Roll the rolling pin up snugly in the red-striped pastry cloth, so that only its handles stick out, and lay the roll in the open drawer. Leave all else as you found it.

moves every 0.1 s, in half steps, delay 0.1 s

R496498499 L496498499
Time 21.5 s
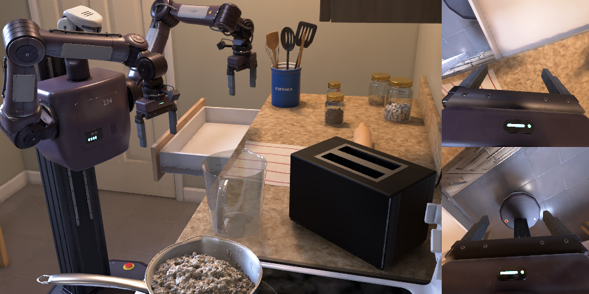C524 R450635578500600500436500423110e374556552 L516626663500600500564500577110e448560699

R496496499 L496494499
R498488499e504488501 L497486501e503488497
R497474501e504474499 L497474501e504474499
R497462501e504462499 L496462501e504464499
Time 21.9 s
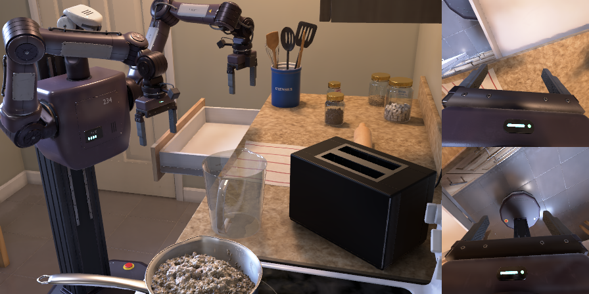C524 R450632578500600500436500423110e374553552 L516623663500600500564500577110e448557698

R496454501e501458503 L496454499e503458497
R496446499e500456506 L496444499e501454490
R496450499e501458504 L496448499e501456492
R496458499e503460503 L498456499e504458495
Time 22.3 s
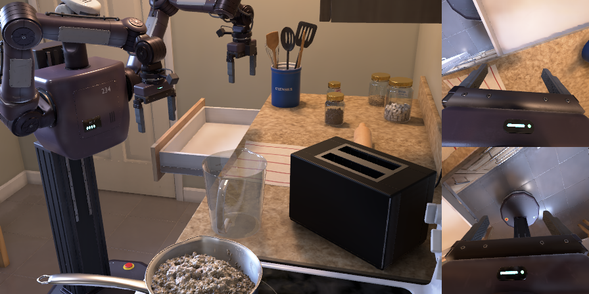C524 R450622578500600500436500423110e374543553 L515612663500600500564500577110e448547698

R498460499e504460501 L497460501e503460497
R497458501e504460501 L497458501e503460497
R497460501e504462499 L496460501e504460499
R496460501e504460499 L496460499e504460499
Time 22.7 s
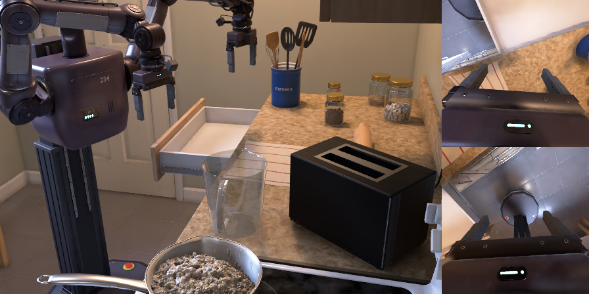C524 R450613578500600500436500423110e374534553 L515603663500600500564500577110e448538698

R496456499e501458503 L496456499e503458497
R496456499e503458503 L498456499e503458497
R496458499e504460501 L497456501e503458497
R497460501e504460501 L496458501e505460498
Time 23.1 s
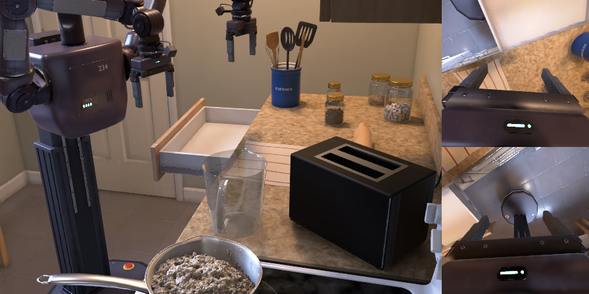C524 R450603578500600500436500423110e374525553 L516594663500600500564500577110e448529697

R497460501e504460501 L496458499e505460498
R496460499e504460499 L496458499e505460498
R496462499e505462498 L497462501e504462499
R496472499e508464496 L496470501e507466505
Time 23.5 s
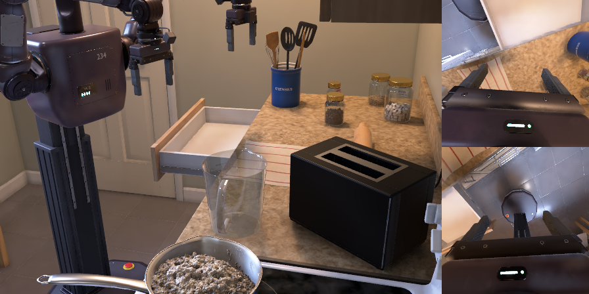C524 R450594578500600500436500423110e374516553 L516585663500600500564500577110e448520698

R496484501e508478496 L496482499e507478505
hold
hold
hold
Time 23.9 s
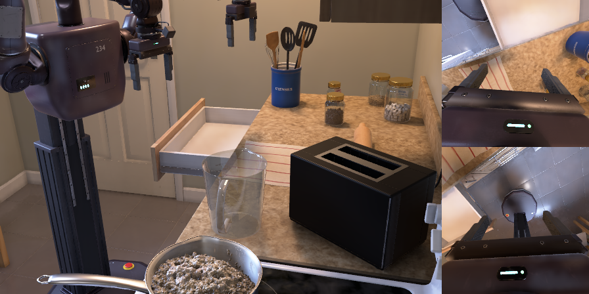C524 R450593578500600500436500423110e375514552 L516584663500600500564500577110e448517699

hold
hold
L496498501500502500500
L497500501498506499500
R498498499 L497504501496510501500
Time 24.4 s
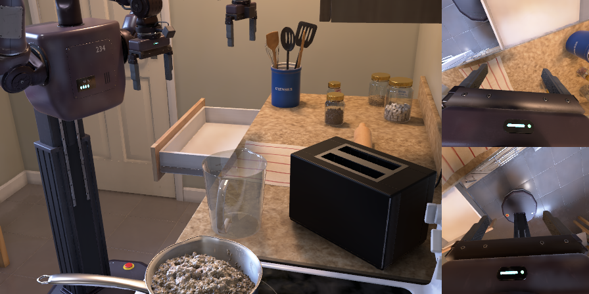C524 R450593578500600500436500423110e374514552 L516584663500600499566501575110e448518699

L497508501491518501500
L497510501489524501500e510518520
L496512499487530500500e512522525
L497516497485536501500e513526530
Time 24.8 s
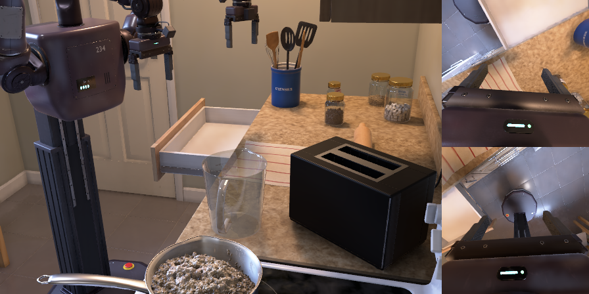C524 R450593578500600500436500423110e375514552 L516586664498600492578507563110e449521704

L498520495481544500500e514530532
L496522492478550497500e515536535
L496524488477554494500e517540538
L496526482475556491500e519544536
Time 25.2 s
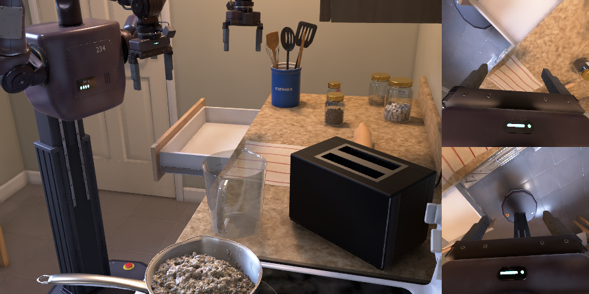C524 R450593578500600500436500423110e375514552 L516592662494597477595512528110e452529712

L494528475472562488500e519550536
L491528470469566487500e522556535
L492526463466570482500e525562532
L490526456464570477500e526564528
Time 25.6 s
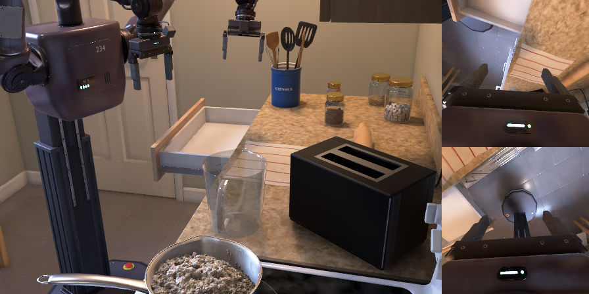C524 R450593578500600500436500423110e374514552 L515599654487589457595500470110e456541720

L488522449462572474500e528566522
L486518442460572469500e533570516
L484516437459572467500e532570511
L479512431458572462500e535568504
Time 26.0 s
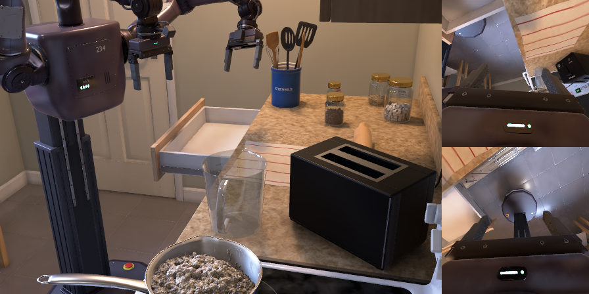C524 R450593578500600500436500423110e374514552 L513603643479579442568470434110e462556724

L476506428457568460500e532564498
L472500427455566459500e534566493
L470496428453564458500e534562486
L468492428454560456500e534560480
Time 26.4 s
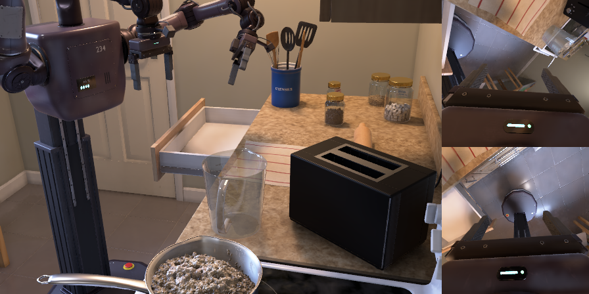C524 R450593578500600500436500423110e374513552 L508604627469565431515432429110e470570723

L467488429456556457500
L465484431457552458500
L463484436459546460500
L463480443460542463500
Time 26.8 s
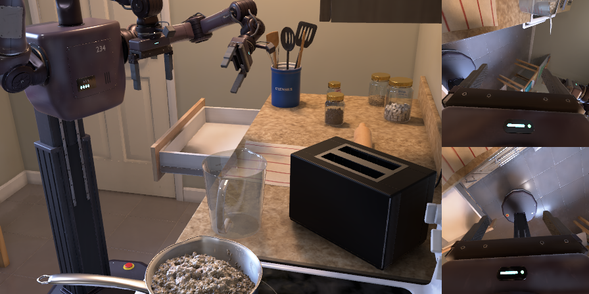C524 R450593578500600500436500423110e374513552 L501601612458553426467415458110e477581717

L463478449463538466500
L465480454466532469500
L469482460469528472500e516516478
L473484467474522478500e517514481
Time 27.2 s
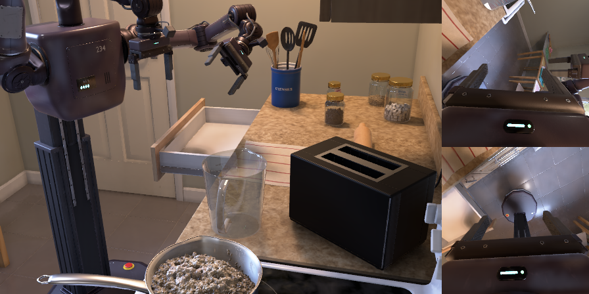C524 R450593578500600500436500423110e374514552 L494597601451544425440420492110e481587712

L475486474481518483500e514514479
L481490483486514487500e513512481
L487492489490508492500
L491494495495504496500
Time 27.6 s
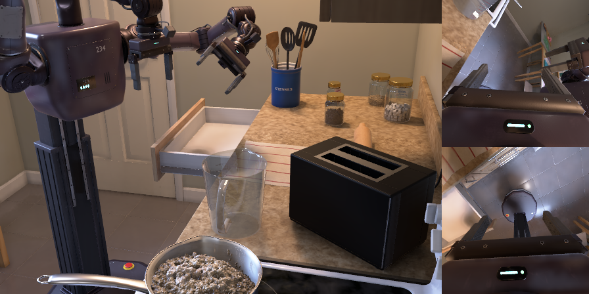C524 R450593578500600500436500423110e374513552 L491595597447541426432427508110e483589709

hold
hold
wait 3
L494498500
L492498499
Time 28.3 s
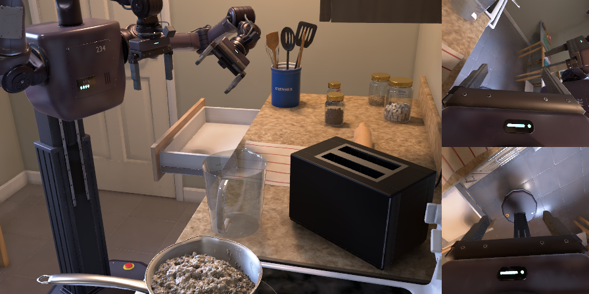C524 R450593578500600500436500423110e374513552 L490595597446540426432427509110e483589708

hold
hold
hold
B501500502
B507502510
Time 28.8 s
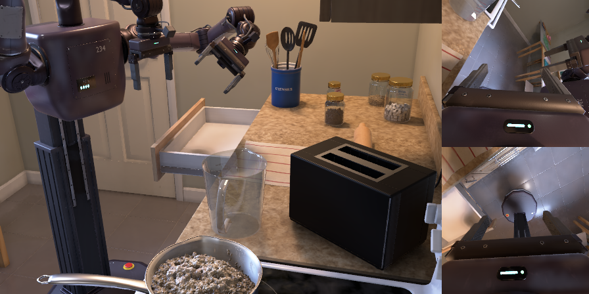C524 R450593578500600500436500423110e375513552 L490595597447540426432427509110e483589709

B517506522
B527509535
B535512545
B541515553
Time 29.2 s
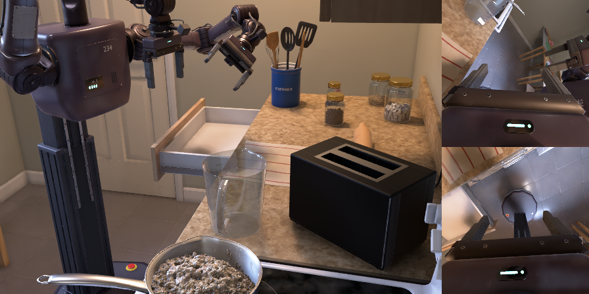C524 R465593582500600500444500417110e394514549 L503595604454541421431427502110e486590715

B545517559
B546517562
B545517561
B542516557
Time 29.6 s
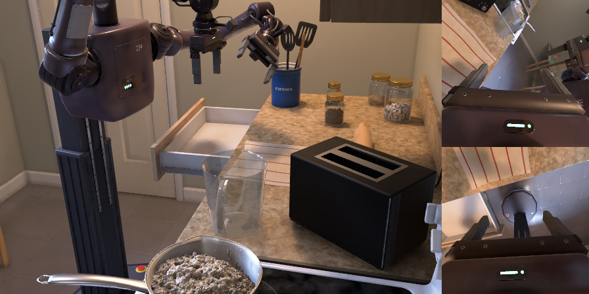C524 R497593595500600500462500408110e428513547 L530595625471540413432427488110e489589728

B538514551
B532511542
B524508531
B514504519
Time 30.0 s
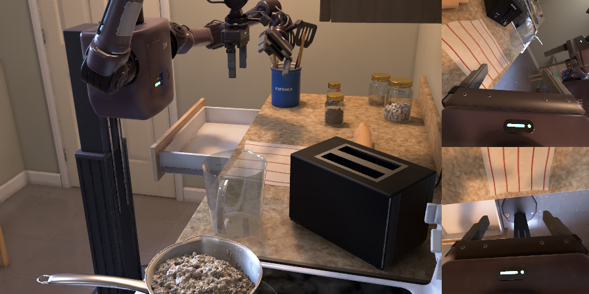C524 R514593606499600500473500404110e453513550 L543595639481540410434427481110e490589738

hold
hold
hold
hold
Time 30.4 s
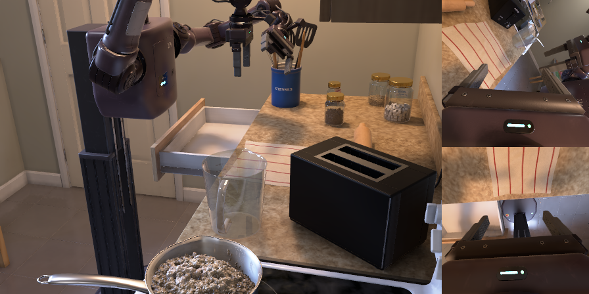C524 R512593606500600500473500404110e455513550 L541594639482541410434428480110e489589739

hold
hold
hold
L492496497
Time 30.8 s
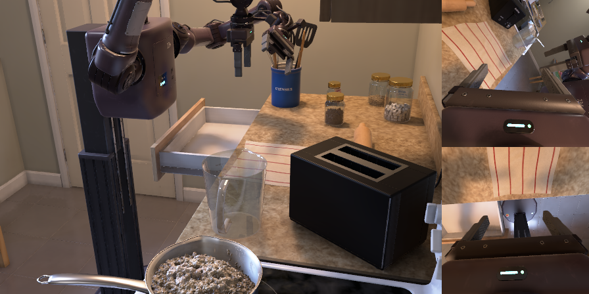C524 R514593606500600500473500404110e456514551 L543595640482540410434427480110e490589738

hold
hold
R496508486500514500497 L512508483505506491500
R495516473500530500491 L530520464511512481495
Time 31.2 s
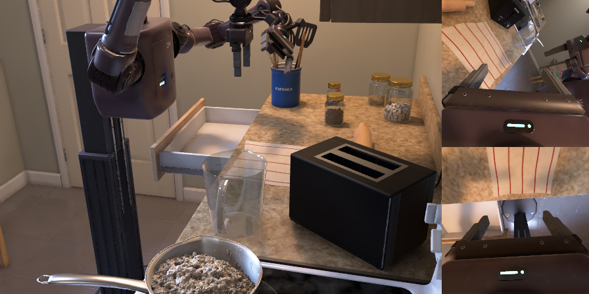C524 R513594605500600500469500405110e456514550 L543596639482542411432429480110e493590736

R494524458500542500500 L545528444517518470500e585496436
R490528450500552500486 L555536432524522462493e586466428
R485532446500558500500 L563538429525524458500e581442424
R484532444501560498494 L568538432526524456494e571436419
